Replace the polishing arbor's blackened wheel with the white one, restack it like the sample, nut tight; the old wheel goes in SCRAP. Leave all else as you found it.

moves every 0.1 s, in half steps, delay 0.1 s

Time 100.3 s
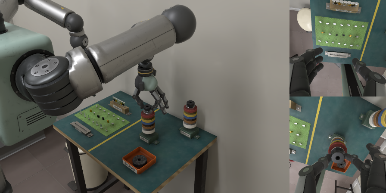C529 R497648497500600500586500449027t500477644i523577645m500522646r477579645e521548433 L429644533500600500574500433074t500546645i523454646m500455647r477455646e366538552

R500500500502612499500
R500500500502612499500e497502505
R500500500502614499500e498498501
R500500500502612499500e498498501
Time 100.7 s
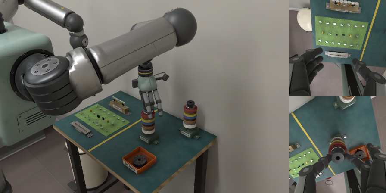C529 R497648497500600500520500402027t500477644i523577645m500522646r477579645e520548433 L429644533500600500574500433074t500546645i523454646m500455647r477455646e366538552

R500500500500612500500e500498500
R500500500500614500500
R500500500502612499500e500498500
R500500497502612499500
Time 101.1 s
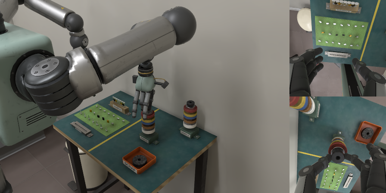C529 R497648497500600499441499420027t500477644i523577645m500522646r477579645e521548433 L429644533500600500574500433074t500546645i523454646m500455647r477455646e366538552

R500500497502612499500m500473489e498498501
R500500497502612499500e498498501
R499500498502612499500e497500505
R499500498500612500500e498502504
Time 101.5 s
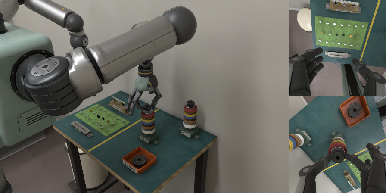C529 R497648497500600500401500490027t500477644i523577645m500521646r477579645e521547433 L429644533500600500574500433074t500546645i523454646m500455647r477455646e366538552

R500498497500612500500
R500498497502612499500e497498503
R499498498502612499500
R499496498502612499500e495498507
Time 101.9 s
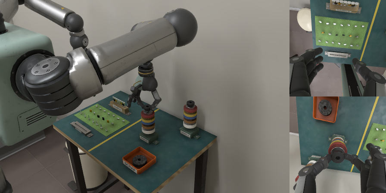C529 R497648497500600500425500566027t500477644i523577645m500521646r477579645e521548433 L429644533500600500574500433074t500546645i523454646m500455647r477455646e365539552

R500496497500612500500e495496507
R499496498500612500500e495498507
R499494498502612499500e498498501
R499494498502612499500
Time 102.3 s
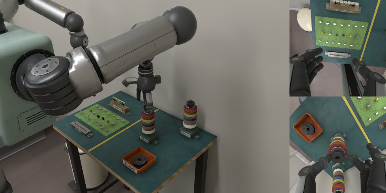C529 R497648497500600500499500600027t500476644i523577645m500521646r477579645e521547433 L429644533500600500574500433074t500546645i523454646m500455647r477455646e365538552

R499494498502614499500e503518503
R499494498500588500500
R499494498500544500500
hold
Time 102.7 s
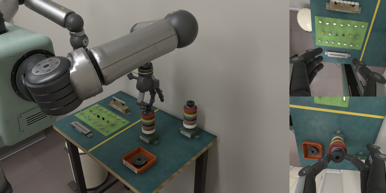C529 R498648497500600500564500577027t500476645i523577645m500521646r477579645e522550433 L429644533500600500574500433074t500546645i523454646m500455647r477455646e365538552

hold
Rt500513496m500481493
R499494498500498500500t500504499m500493498
R499496498t500499500m500501500
R499496498500496500500
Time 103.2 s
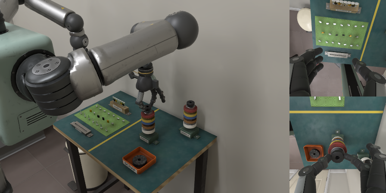C529 R498648497500600500564500577028t500475645i523577645m500521646r477579645e522550433 L429644533500600500574500433074t500546645i523454646m500455647r477455646e365538552

R499498498500492500500m500501500
R499500498500488500500t500500499
R499500498500476500500t500497500i500503499m500503500r500503499
R499500498500460500500t500495500i500510495m500506500r500510495
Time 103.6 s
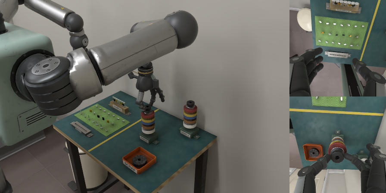C529 R497648497500600500558500581031t500474645i523577645m500523647r477579645e521550433 L429644533500600500574500433074t500546645i523454646m500455647r477455646e365538552

R500500497500430500500t500494500i500513493r500513492e491484508
R500500497498404501500t500496500i500517490r500511493
R497498497498392501500t500499500r500513490
R499498498500388500500i500509494e488476508
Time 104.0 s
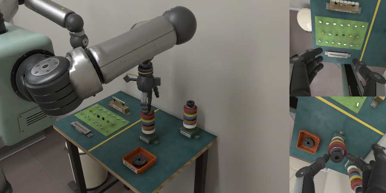C529 R497648497500600500505500600042t500469645i523592637m500528647r477592638e520546434 L429644533500600500574500433074t500546645i523454646m500455647r477455646e366538552

R500500497500388500500i500508494r500509493
R500498497500388500500e487472506
R499498496498390501500
R497498497498388501500r500501499
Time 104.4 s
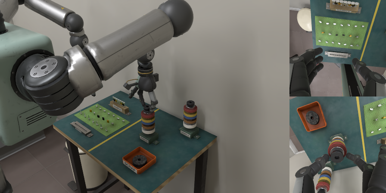C529 R497648497500600500430500571042t500469645i523602630m500529647r477602630e517540435 L429644533500600500574500433074t500546645i523454646m500455647r477455646e366538552

R499498498500388500500e484476509
R500498497500388500500
R500498497498388501500e494492505
R500500497498388501500
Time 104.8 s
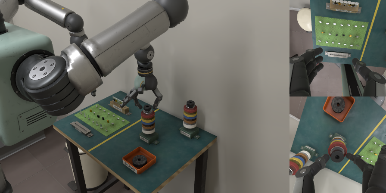C529 R497648497500600500400500495042t500469645i523602629m500529647r477602629e515536436 L429644533500600500574500433074t500546645i523454646m500455647r477455646e366538552

R500500497500388500500e501504502
R500498497500388500500
R500498497498390501500e501506502
R499496498498388501500
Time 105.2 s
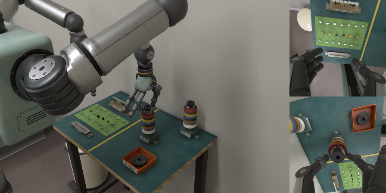C529 R497648497500600500436500423042t500469645i523602629m500529647r477602629e514535436 L429644533500600500574500433074t500546645i523454646m500455647r477455646e366538552

R499500496498388501500e501506502
R500498497501388502500
R500500497501388502500e503506500
R500496497500388500500e503508500
